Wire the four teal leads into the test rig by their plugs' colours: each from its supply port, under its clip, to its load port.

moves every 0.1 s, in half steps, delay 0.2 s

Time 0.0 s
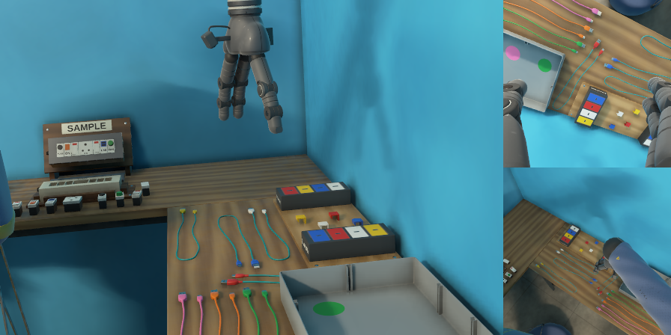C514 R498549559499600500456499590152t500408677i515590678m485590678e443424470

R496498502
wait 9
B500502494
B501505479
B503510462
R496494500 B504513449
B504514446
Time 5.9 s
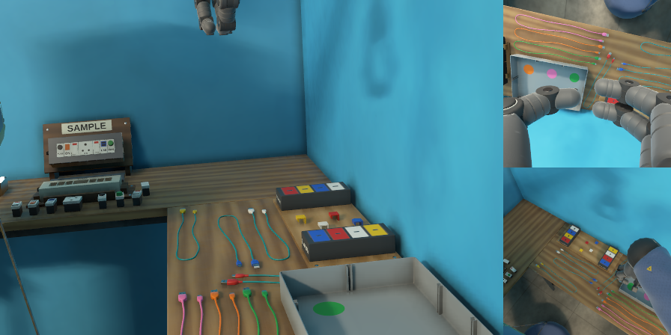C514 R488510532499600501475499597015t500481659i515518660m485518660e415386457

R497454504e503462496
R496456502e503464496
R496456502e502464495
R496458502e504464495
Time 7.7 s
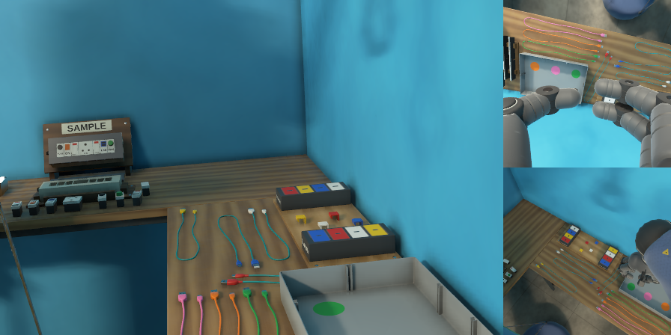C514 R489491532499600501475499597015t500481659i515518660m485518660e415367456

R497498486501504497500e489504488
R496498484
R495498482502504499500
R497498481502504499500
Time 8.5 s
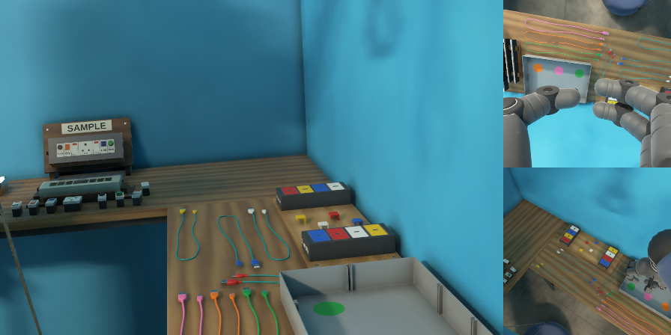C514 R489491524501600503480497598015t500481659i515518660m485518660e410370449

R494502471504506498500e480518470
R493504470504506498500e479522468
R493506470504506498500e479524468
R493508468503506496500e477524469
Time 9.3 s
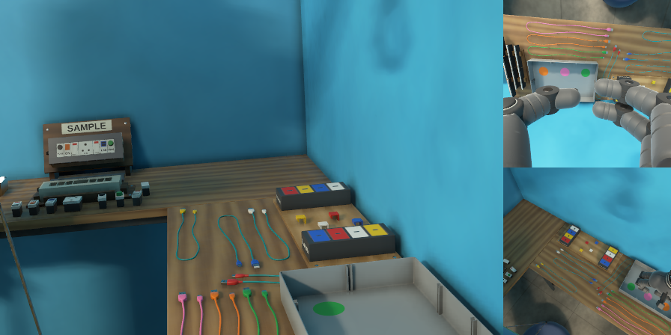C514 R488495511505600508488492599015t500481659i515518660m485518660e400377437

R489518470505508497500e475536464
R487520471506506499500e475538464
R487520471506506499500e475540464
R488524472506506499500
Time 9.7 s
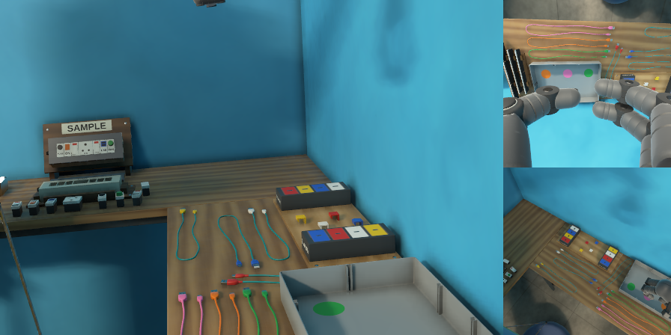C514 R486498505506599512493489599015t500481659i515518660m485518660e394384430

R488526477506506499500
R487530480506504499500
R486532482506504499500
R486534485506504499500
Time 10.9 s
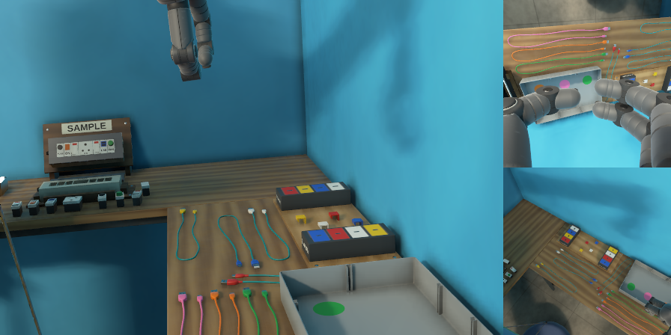C514 R480522493508595529502471596015t500481659i515518660m485518660e383416410

R490546523510498502500e504566482
R490546528510498502500e506564486
R490546532507498501500e510562488
R490546537507496501500e512562489
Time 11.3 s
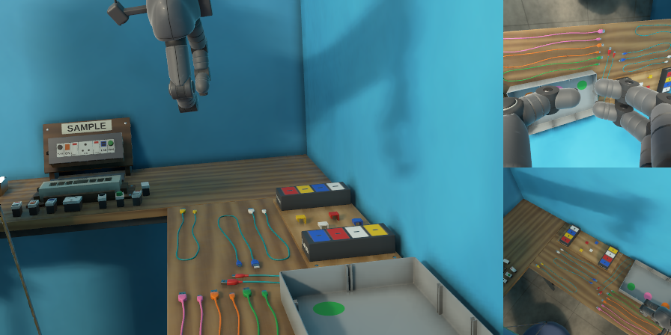C514 R478532497507593535502465594015t500481659i515518660m485518660e383430406

R490544541507496501500e516562492
R489544544507494501500e521556498
R491542548507494501500e521554498
R490540550507492501500e526554502
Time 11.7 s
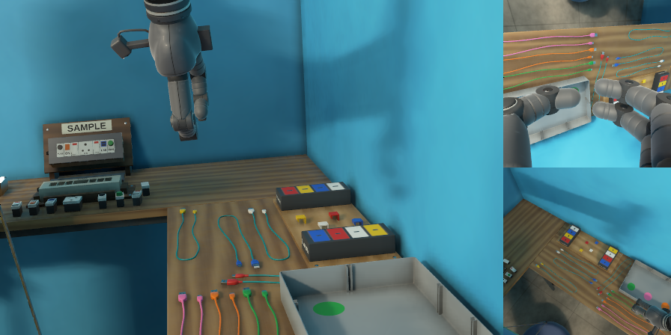C514 R476542504505591541500459591015t500481659i515518660m485518660e386444403

R490538555507492501500e529552503
R491538556505492502500e534548505
R490536559504490500500e538546508
R488534560504490500500
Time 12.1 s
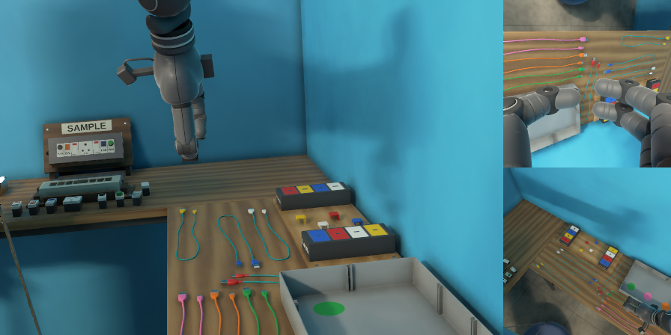C514 R474552515502589546495454589015t500481659i515518660m485518660e393456404

R489528562504488500500
R487530563504488500500
R489526562504488498500e541534515
R489524562502488499500e548520518
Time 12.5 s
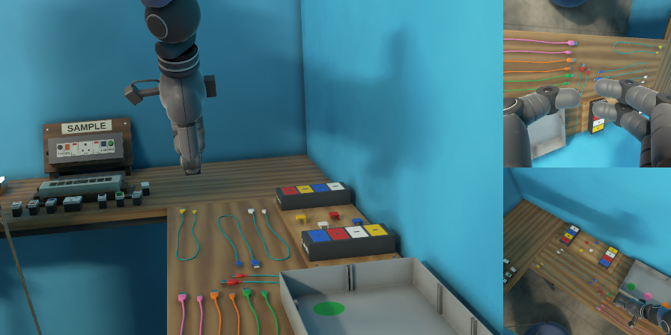C514 R473559527498587549489451587015t500481659i515518660m485518660e402468406

R487524567502486499500e551520521
R483530576502482499500e561528527
R483526581501480497500e568524532
R485522571499482498500e564518532
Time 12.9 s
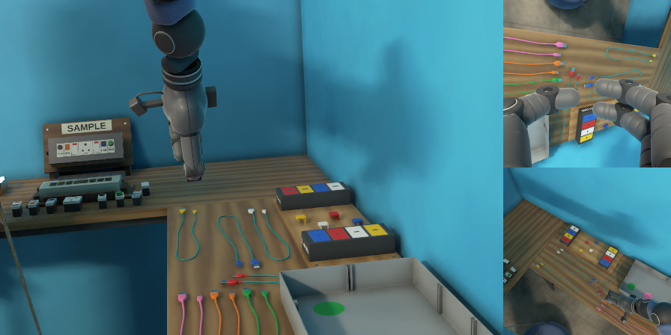C514 R471564538494586550482450585015t500481659i515518660m485518660e410474409

R484518557499486498500e549510526
R483514549498486496500e545510526
R483512547498486496500e550504531
R485512546496484497500e549504529
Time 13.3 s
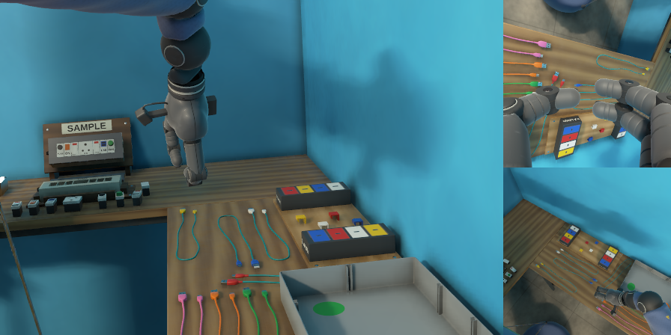C514 R468570552489586549471450581015t500480659i515518660m485518660e424479417

R486510543495484496500e550498533
R485512541495486496500e548492532
R487510536495486496500e546488533
R485508532495486496500e544486534
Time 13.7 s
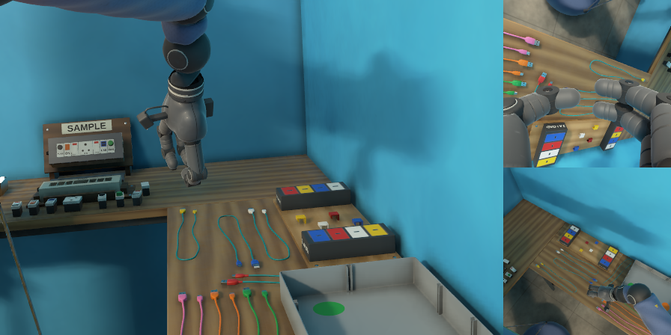C514 R465573561486588546461453579015t500480659i515518660m485518660e436479424

R488508529493486495500e543484532
R489508526493486495500e541486533
R490508523493486495500e538484530
R491506518493486495500e535478529
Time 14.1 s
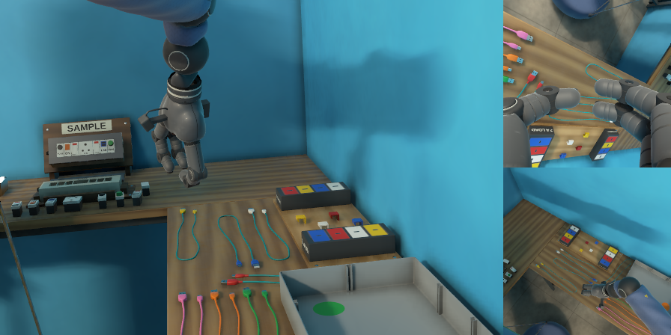C514 R463575567484590542452456576015t500480659i515518660m485518660e447476432

R492506515493486495500e537470533
R493504513492488493500e534470532
R495504507492488493500e532470531
R496504505490488494500e528472528
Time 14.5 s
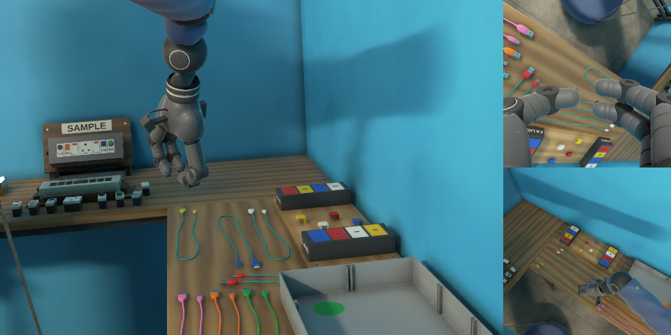C514 R461578572484592535442463572015t500480659i515518660m485518660e456472439

R497504504490488494500
R498502501490490494500e525470527
R499502498490490494500e525460527
R501500497492490493500e520460526
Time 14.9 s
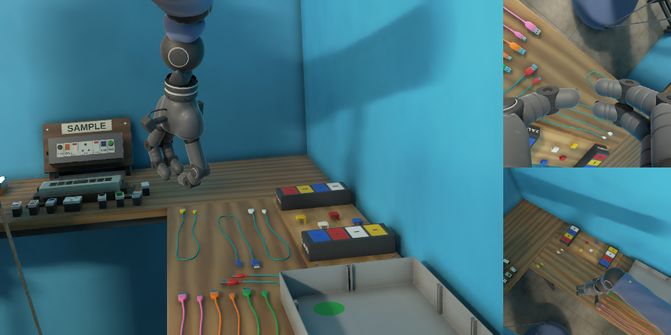C514 R461579572485595528435469569015t500480659i515518660m485518660e463466446

R501500497490490494500e521466523
R502500495490492494500e518468522
R505498493490492494500e516468523
R503500489491492496500e513468520
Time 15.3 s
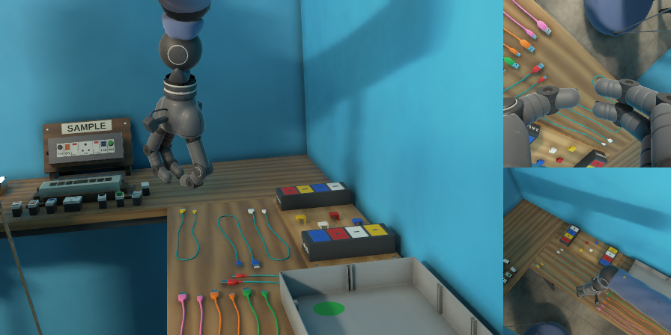C514 R462581571488597520428478566015t500480659i515518660m485518660e468458453

R503498489493492495500e509466518
R503496489493492495500e508468516
R504496491491494496500e511476521
R506496490490494494500e511478521
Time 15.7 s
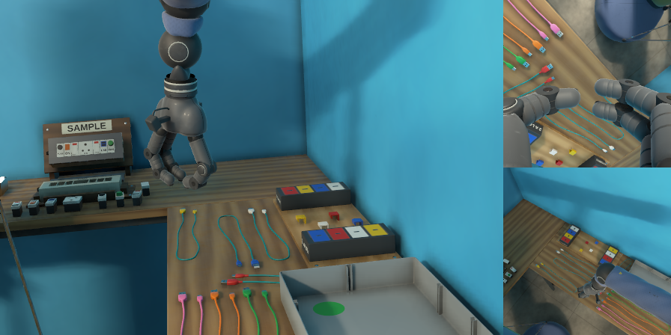C514 R463581569491599514423484562015t500480659i515518660m485518660e472451459

R506496490493494495500e506476515
R506494490493496495500e505474509
R505496488494496496500e503478510
R503496489494496496500e503478510
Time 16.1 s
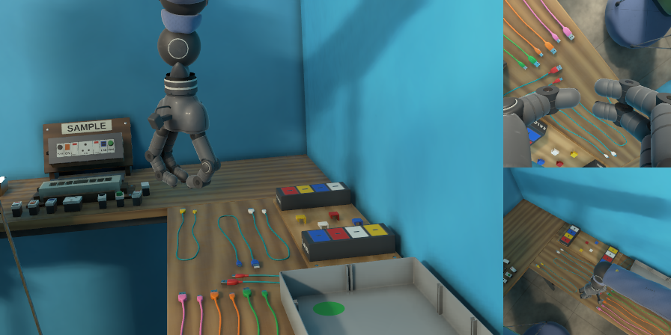C514 R465581566494599508420491559015t500480659i515518660m485518660e474445464

R504496491494496496500e504482512
R505494493495496496500e501484506
R504494494495498496500e500486504
R501494493496498497500e499488507
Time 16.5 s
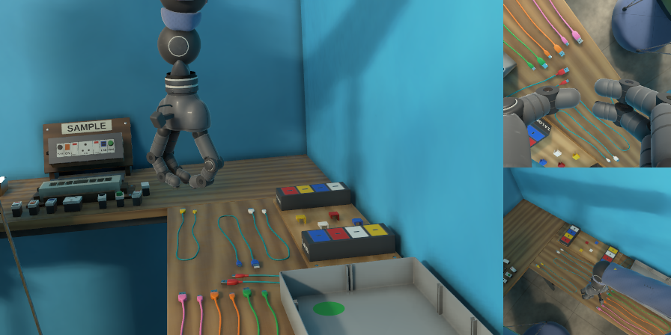C514 R467580563497600504418495557015t500480659i515518660m485518660e475440467

R502496495496498497500e499490503
R503496496496498497500e500494500
R501496497e499496503
R499496498
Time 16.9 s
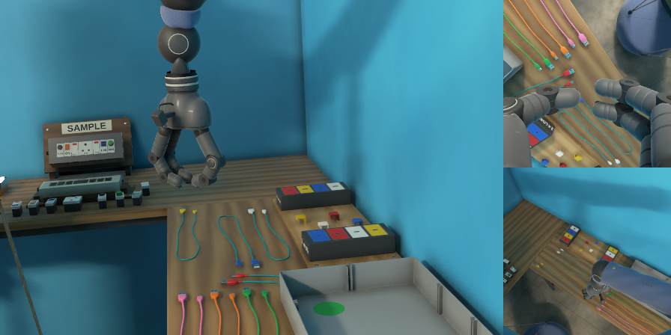C514 R468580562499600502417498556015t500480659i515518660m485518660e476437469

hold
hold
R502504521499488498500t500499500i500501500m500501500e511522508
R505512545499474498500t500490500i500510500m500510500e524540526
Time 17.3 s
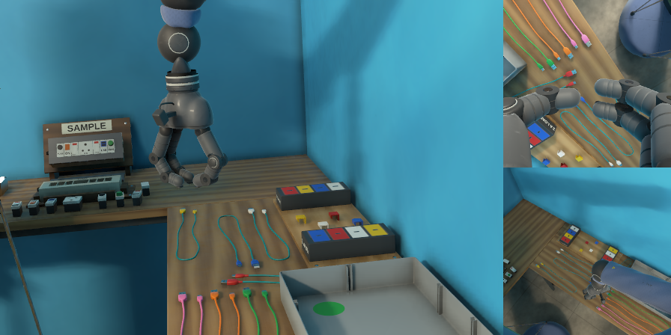C514 R468580561500600501417499556015t500480659i515518660m485518660e476436470

R510520576500456500500t500485501i500515500m500515500e538558552
R513526599500444500500e547560575
R513526608500438500500
R515524612502438499500
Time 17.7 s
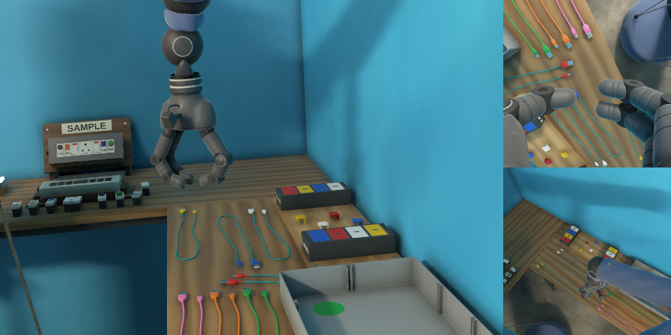C514 R469582567500600500410500544025t500475659i515522660m485522660e481442477

R515520612504436498500t500499499
R514520610504436498500e531510608
R513518608503438496500
R514518610501438497500
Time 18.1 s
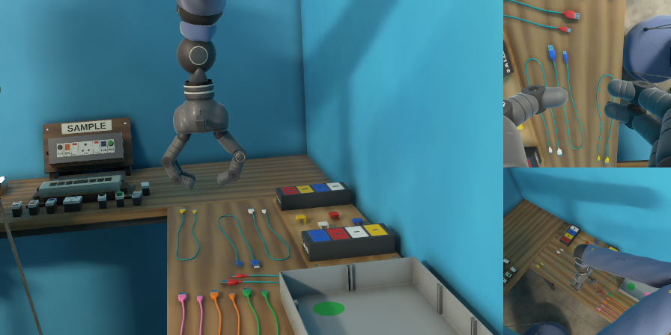C514 R473588590499600500400499500045t500465660i515533660m485533660e491449500

R515518612502438499500
R515518612504438498500e511508605
R515516609503438496500e506504605
R515516609503436496500e502506605
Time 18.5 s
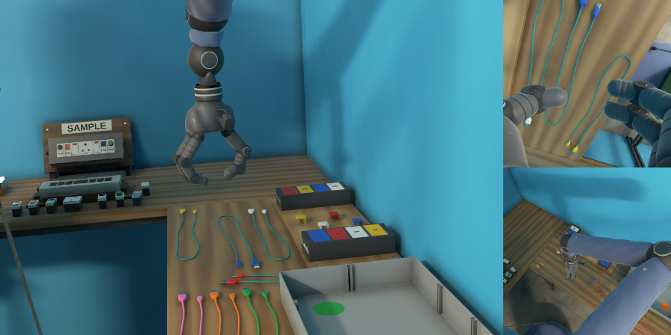C514 R477593616499600501414500450045t500465659i515533660m485533660e496450525

R513524608504438498500e497512605
R513530608504438498500
R514538605503436496500
R514546601503436496500
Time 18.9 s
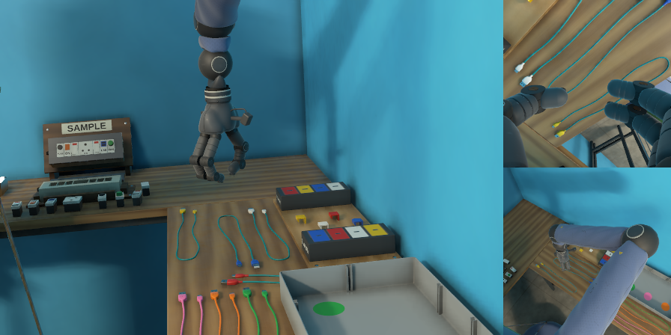C514 R480598639499600502445501416045t500465659i515533660m485533660e497451549

R512550593503440496500
R512550584503444496500
R508540563503458496500
R505524540503474496500
